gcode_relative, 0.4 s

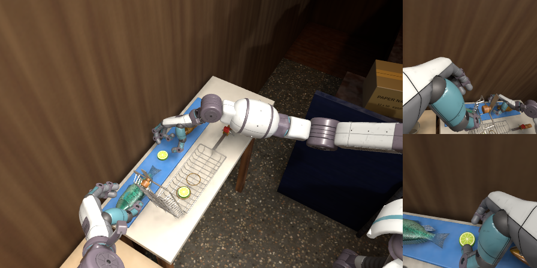R 885 186 64, -8 55 -83, 99 16 1, 33, tips 23 21 138, 24 95 140, 8 54 92. L 666 520 389, 14 -79 -59, -99 -16 -1, 58, tips 21 -19 153, 30 -97 154, 6 -97 154. Base. Camera 260 701 1167, 40 -47 -79, -75 -66 1

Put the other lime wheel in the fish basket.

T1 G91 G1 X4.0 Y-2.4 Z-13.7 A-0.1 B-0.2 C-0.8 S33.2
T2 G91 G1 X0.0 Y0.0 Z0.0 A0.0 B0.0 C0.0 S58.0
